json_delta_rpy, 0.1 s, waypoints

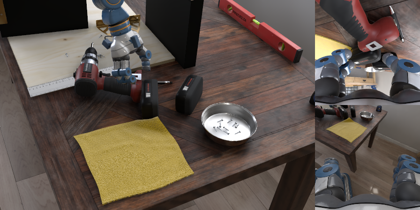R 392 -34 947, 34 81 -49, 94 -33 10, 115, tips 0 -72 116, 15 70 117, -15 70 117. L 317 605 860, 44 -16 -88, 27 96 -4, 60, tips 0 42 116, 15 -41 117, -15 -40 117. Camera 642 -267 1546, -21 72 -66, 95 32 4

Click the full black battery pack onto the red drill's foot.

{"right": {"position": {"x": 0.8, "y": -0.1, "z": 0.3}}, "left": {"position": {"x": -1.6, "y": -0.4, "z": 6.3}, "rotation": {"roll": 0.2, "pitch": 2.9, "yaw": 2.9}, "thumb": {"thumb_x": 0.0, "thumb_y": 0.6, "thumb_z": 0.3}, "index": {"index_x": 0.1, "index_y": -1.4, "index_z": 0.0}, "middle": {"middle_x": 0.0, "middle_y": -1.6, "middle_z": 0.0}}}
